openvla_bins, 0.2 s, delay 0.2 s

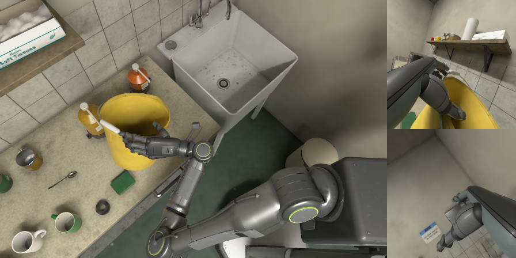R 490 -514 629, -100 -3 3, 3 -100 -1, 114, tips 18 -13 147, 25 124 148, 5 125 149, -15 125 145, -33 123 122. L -193 1 1015, -68 -45 58, 72 -27 64, 114, tips 18 9 147, 22 -136 143, 7 -123 147, -14 -120 142, -33 -111 128. Camera 2111, 5 -38 -92

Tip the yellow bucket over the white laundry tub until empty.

128 128 128 128 128 128 255 128 128 128 128 128 128 128 128 128 128 128 128 128 128 128 132 153 110 124 114 138 255 128 129 128 129 131 129 126 134 130 128 128 128 128 127 127
